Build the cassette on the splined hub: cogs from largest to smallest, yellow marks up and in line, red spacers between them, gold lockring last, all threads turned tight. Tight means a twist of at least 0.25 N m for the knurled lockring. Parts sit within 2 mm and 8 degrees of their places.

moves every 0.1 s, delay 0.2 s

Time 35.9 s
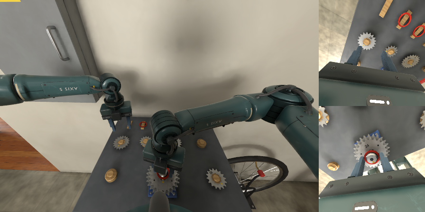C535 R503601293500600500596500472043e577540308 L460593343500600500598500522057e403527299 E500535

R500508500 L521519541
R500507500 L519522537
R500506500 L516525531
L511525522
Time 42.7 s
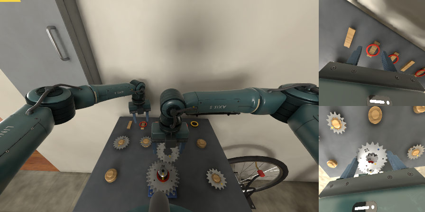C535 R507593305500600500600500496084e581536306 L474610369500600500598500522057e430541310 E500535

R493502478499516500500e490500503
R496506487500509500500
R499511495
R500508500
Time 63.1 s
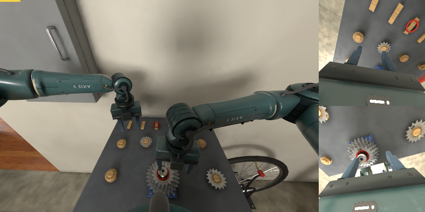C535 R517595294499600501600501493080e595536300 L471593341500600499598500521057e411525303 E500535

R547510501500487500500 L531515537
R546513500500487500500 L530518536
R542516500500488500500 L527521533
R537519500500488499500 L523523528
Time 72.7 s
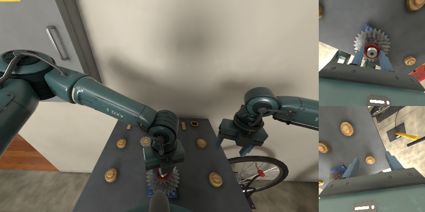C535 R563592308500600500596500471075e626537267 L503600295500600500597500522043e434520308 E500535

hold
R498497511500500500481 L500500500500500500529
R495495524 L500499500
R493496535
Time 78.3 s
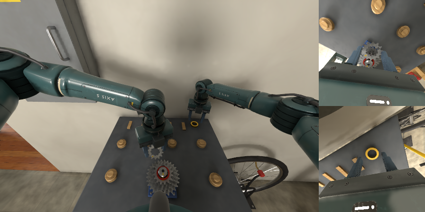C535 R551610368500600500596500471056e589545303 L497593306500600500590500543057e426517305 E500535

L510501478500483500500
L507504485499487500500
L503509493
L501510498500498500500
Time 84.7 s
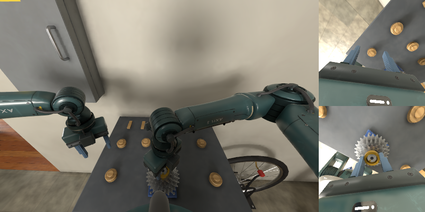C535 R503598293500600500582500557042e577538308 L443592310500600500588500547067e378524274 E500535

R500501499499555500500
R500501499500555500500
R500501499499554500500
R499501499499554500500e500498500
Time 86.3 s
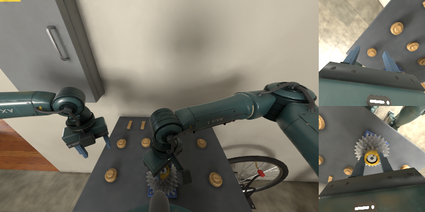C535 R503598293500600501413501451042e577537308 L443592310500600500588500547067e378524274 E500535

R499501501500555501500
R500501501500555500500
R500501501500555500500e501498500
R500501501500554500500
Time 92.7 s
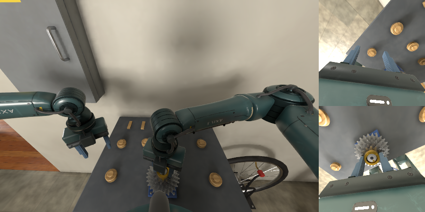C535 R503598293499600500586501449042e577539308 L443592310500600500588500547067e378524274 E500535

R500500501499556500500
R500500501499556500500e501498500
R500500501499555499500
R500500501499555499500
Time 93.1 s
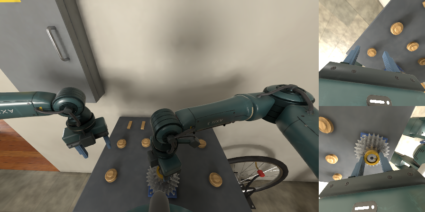C535 R503599293499600500520501402042e577539308 L443592310500600500588500547067e378524274 E500535

R500500501499556500500
R500500501499556500500e500498499
R500500501499556500500
R500500501499556500500
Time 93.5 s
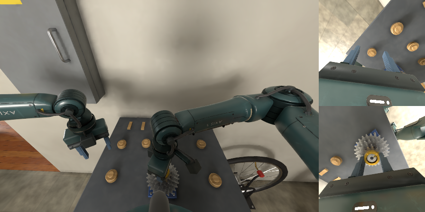C535 R503599293500600501442500419042e577539308 L443593310500600500588500547067e378525274 E500535

R500500500499555500500
R500500501500555500500
R500500501500555500500
R500500501500556500500
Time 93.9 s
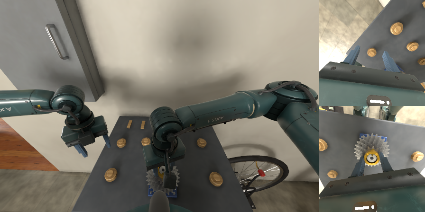C535 R503597293500600500401500487042e577537308 L443591310500600500588500547067e378524274 E500535

R500500501500556500500
R500500501500555500500
R500500501500551500500
R500500501500533500500
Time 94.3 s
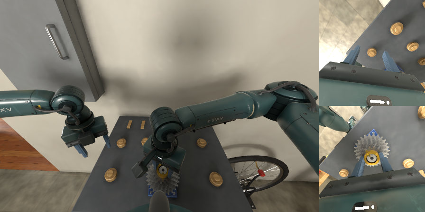C535 R503597293500600501423500564042e577537308 L443591310500600500588500547067e378524274 E500535

hold
R500500501500502500500
hold
R500500501500500500510
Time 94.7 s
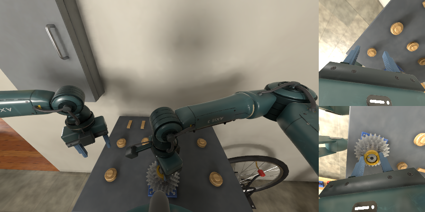C535 R503597293500600501454499589042e577537308 L443591310500600500588500547067e378524274 E500535

hold
R500500500
hold
R500500499500496500500
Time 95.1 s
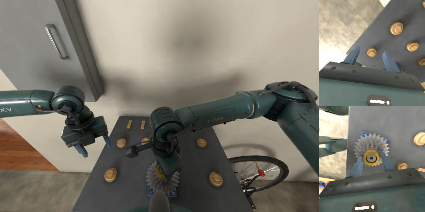C535 R503597293500600501454499589052e577537308 L443591310500600500588500547067e378524274 E500535

R500500500500477500500
R500500500500456500500
R500500500500446500500
R500500500500445500500
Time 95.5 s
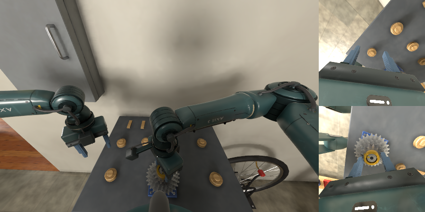C535 R503597293500600501435500576052e577537308 L443591310500600500588500547067e378524274 E500535

R500500500500445500500
R500500500500445500500
R500500500500445501500
R500500500500445501500e500498499
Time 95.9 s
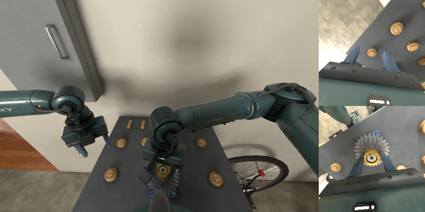C535 R503597293500600500400500504052e577538308 L443591310500600500588500547067e378524274 E500535

R500500500500444500500 Le500500500
R500500500500444500500
R500500500500445500500
R501501500500445500500
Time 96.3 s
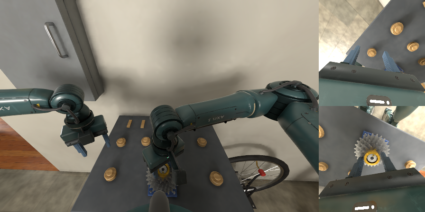C535 R503597293500600500429500429052e577537308 L443590310500600500588500547067e378524273 E500535

R500500500500445501500
R500500500500445501500
R500500500501445500500
R500500500501445500500
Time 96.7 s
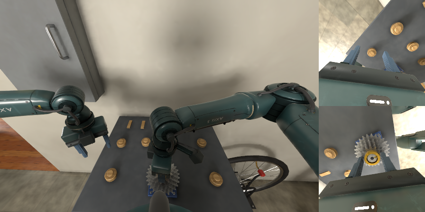C535 R503597293500600500503500400052e577538308 L443591310500600500588500547067e378524274 E500535

R500500500500444500500
R500500500500444500500
R500500500500445500500
R500500500500445500500
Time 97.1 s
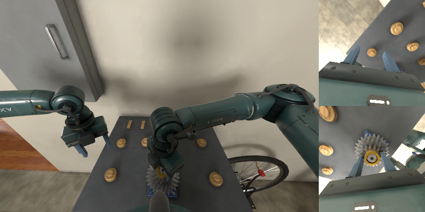C535 R503597293500600501576500435052e577539308 L443591310500600500588500547067e378524274 E500535

R500500500500445500500e501497500
R500500500500445500500
R500500500500445500500
R500500500500445500500
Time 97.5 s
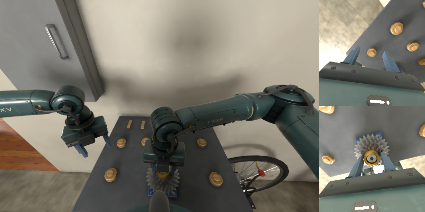C535 R503597293500600501599500511052e577538308 L443591310500600500588500547067e378524274 E500535

R500500500500445500500
R500500500500445500500
R500500500500445500500
R500500500500448500500
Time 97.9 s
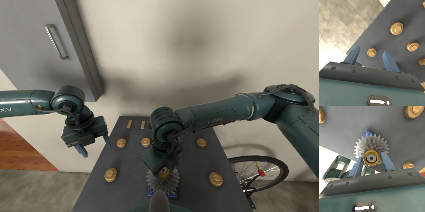C535 R503597293500600500560500580052e577539308 L443591310500600500588500547067e378524274 E500535

R500500500500467500500
R500500500500488500500
hold
hold
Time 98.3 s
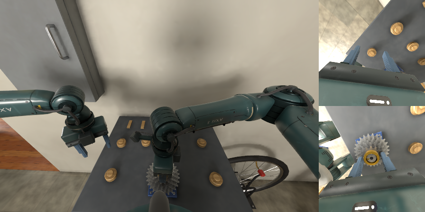C535 R503597293500600500504500600052e577540308 L443591310500600500588500547067e378524274 E500535

R500500500500500500476
hold
hold
hold
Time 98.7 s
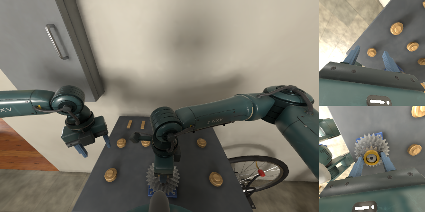C535 R503597293500600500504500600043e577540308 L443591310500600500588500547067e378524274 E500535

R500500501500504500500
R500500501500523500500e501497500
R500500501500544500500
R500500501500554500500
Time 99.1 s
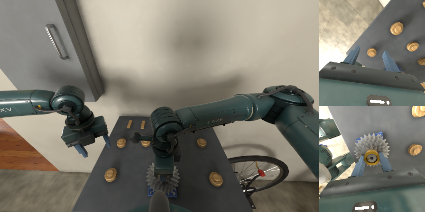C535 R503597293500600500510500599042e577539308 L443591310500600500588500547067e378524274 E500535

R500500501500556500500
R500500501500556500500
R500500501500556500500e501498500
R500500501500556500500
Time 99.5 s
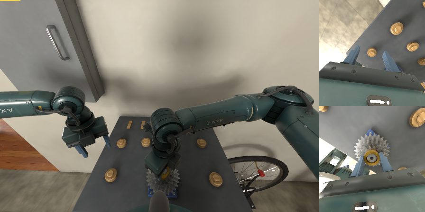C535 R503598293500600500577500564042e577540308 L443591310500600500588500547067e378524274 E500535

R500500501499556500500
R500500501499556500500
R500500501500556500500e501497500
R500500501500556500500
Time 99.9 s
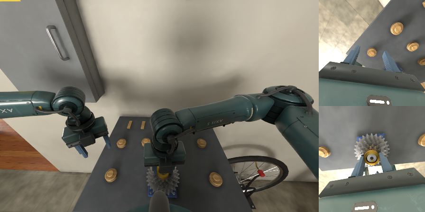C535 R503598293500600500599500487042e577540308 L443592310500600500588500547067e378524274 E500535

R500500501500556500500
R500500501500556499500
R501500501499556499500
R501500501499556500500
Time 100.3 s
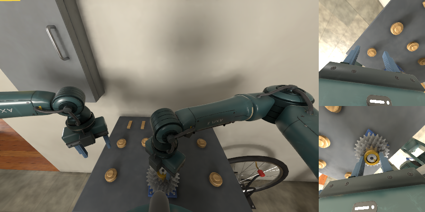C535 R503598293499600501558501418042e577539308 L443591310500600500588500547067e378524274 E500535

R501500501499555499500e501498500
R501500501499555499500
R501500500499556499500
R501500500499556500500
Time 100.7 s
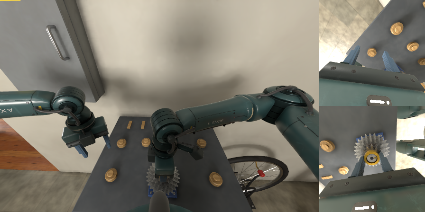C535 R503598293499600501480501402042e577539308 L443591310500600500588500547067e378524274 E500535

R501500500499555500500
R500500500499555500500e500497500
R500500500499556500500
R500500500499556500500
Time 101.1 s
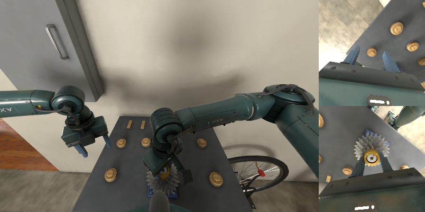C535 R503598293500600501414500449042e577538308 L443591310500600500588500547067e378524274 E500535

R500500500499555500500
R500500500499555500500
R500500500499556501500
R500500500499556500500
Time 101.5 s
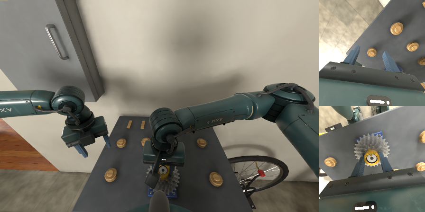C535 R503598293500600501404500528042e577538308 L443591310500600500588500547067e378524274 E500535

R500500500500551500500e501498500
R500500500500532500500
R500500500500512500500
hold
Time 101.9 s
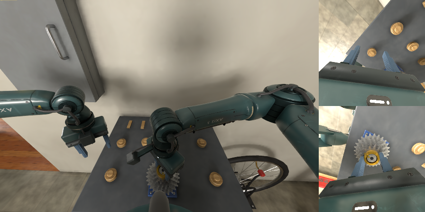C535 R503598293500600500450500586042e577538308 L443591310500600500588500547067e378524274 E500535

hold
R500500500500500500510
hold
hold
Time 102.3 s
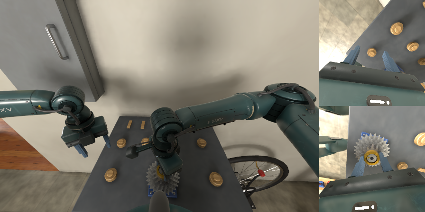C535 R503598293500600500454500589042e577538308 L443591310500600500588500547067e378524274 E500535

hold
R500500500500496500500
R500500500500478500500
R500500500500458500500
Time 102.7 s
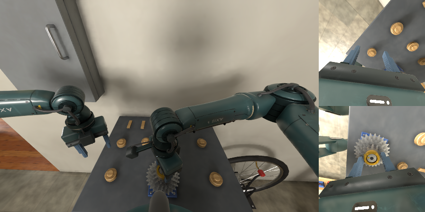C535 R503598293500600500453500588052e577538308 L443591310500600500588500547067e378524274 E500535

R500500500500448500500
R500500500500446500500
R500500500500446501500e499498499
R500500500500446501500
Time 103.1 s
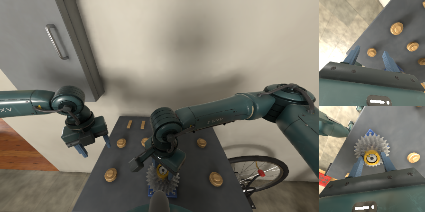C535 R503598293500600500411500546052e577539308 L443591310500600500588500547067e378524274 E500535

R500499500500446500500
R500499500500446500500
R500501500500445500500
R500500500501445501500e501498500
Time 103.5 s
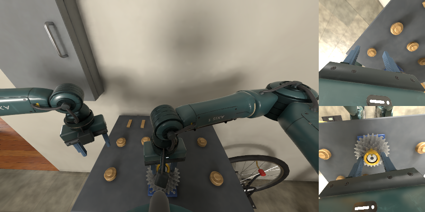C535 R503596293500600500405500467052e577537308 L443589310500600500588500547067e378523273 E500535

R500500500501446501500
R500500500500446500500
R500501500500446500500
R500500500500446500500
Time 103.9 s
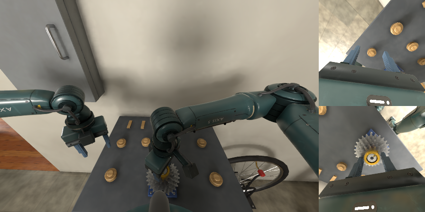C535 R503598293500600501459500409052e577539308 L443591310500600500588500547067e378524274 E500535

R500500500500446500500
R500500500500446500500
R500500500500446501500
R500500500500446501500
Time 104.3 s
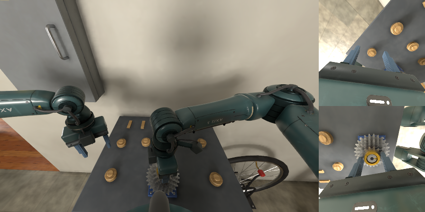C535 R503598293500600500537500407052e577539308 L443591310500600500588500547067e378524274 E500535

R500500500500446500500
R500500500501446500500e499496500
R500500500500446500500
R500499500500446500500
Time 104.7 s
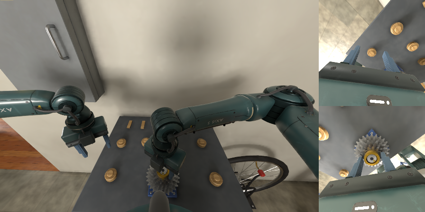C535 R503598293500600500593500462052e577539308 L443591310500600500588500547067e378524274 E500535

R500500500500446500500
R500500500500446500500
R500500500500446500500
R500500500500450501500
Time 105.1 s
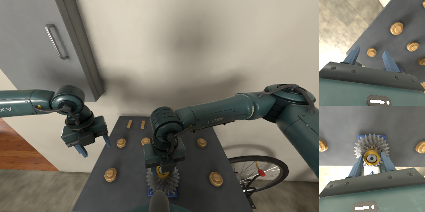C535 R503597293500600500591500540052e577539308 L443591310500600500588500547067e378524274 E500535

R500500500500468501500
R500500500500488500500
hold
hold
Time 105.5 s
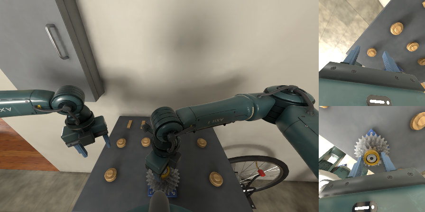C535 R503597293499600500554500584052e577539308 L443591310500600500588500547067e378524274 E500535

R500500500500500500476
hold
hold
hold
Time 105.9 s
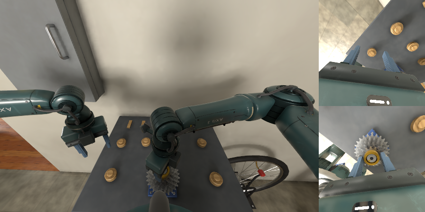C535 R503597293500600500553500585043e577539308 L443591310500600500588500547067e378524274 E500535

R500500501501513500500
R500500501500534500500e500497500
R500500501500549500500
R500500501500553499500
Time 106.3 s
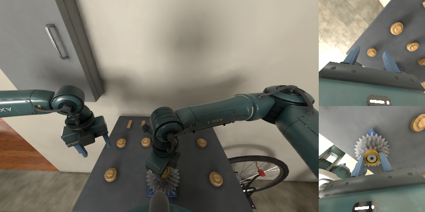C535 R503598293499600500565500576042e577539308 L443591310500600500588500547067e378523274 E500535

R500500501500554499500
R500500501500554499500
R500500501500554500500e500497499
R500500501500555499500
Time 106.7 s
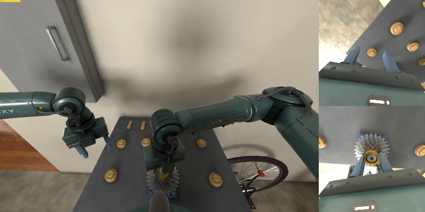C535 R503599293499600500600501508042e577541308 L443592310500600500588500547067e378524274 E500535

R500500501500555499500
R500500501500554499500
R500500501500554499500
R500500501499554499500
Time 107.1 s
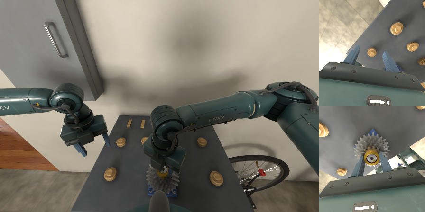C535 R503596293499600500575501433042e577537308 L443589310500600500588500547067e378523273 E500535

R500500501499554499500
R500500501499555499500
R500500501499555500500
R500500500499554500500
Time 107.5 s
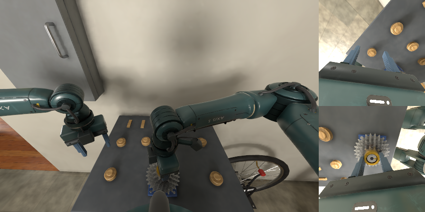C535 R503596293499600501504501400042e577537308 L443589310500600500588500547067e378523273 E500535

R500500500499554500500
R500500500499554500500
R500500500499554500500
R500500500499554500500
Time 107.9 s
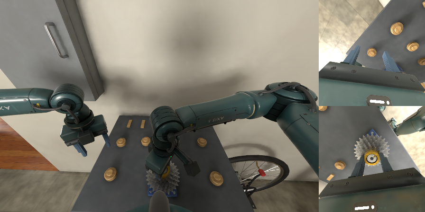C535 R503596293500600501431501428042e577537308 L443590310500600500588500547067e378523273 E500535

R500500500499554500500
R500500500499554500500
R500500500499555500500e500496500
R500500500499555501500
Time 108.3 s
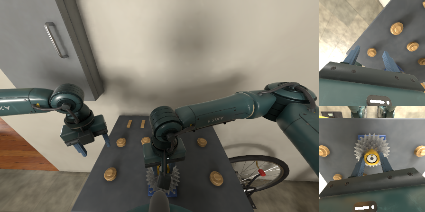C535 R503596293500600501400500500042e577538308 L443590310500600500588500547067e378523273 E500535

R500500500500554500500
R500500500500554500500
R500500500500542500500
R500500500500521500500
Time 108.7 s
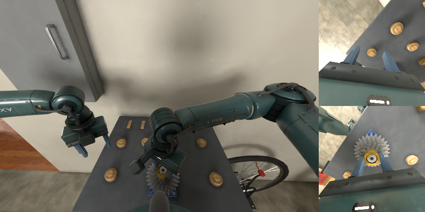C535 R503598293500600500431500572042e577538308 L443591310500600500588500547067e378524274 E500535

hold
hold
R500500500500500500510
hold
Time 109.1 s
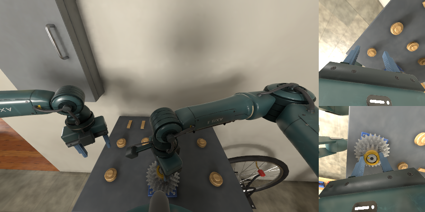C535 R503598293500600500454500589042e577538308 L443591310500600500588500547067e378524274 E500535

hold
hold
R500500500500496500500
R500500500500477500500
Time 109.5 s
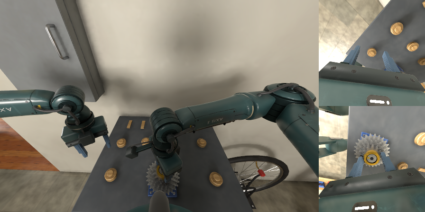C535 R503598293500600500454500589052e577538308 L443591310500600500588500547067e378524274 E500535

R500500500500457500500
R500500500500448500500
R500500500500446500500
R500500500500446501500
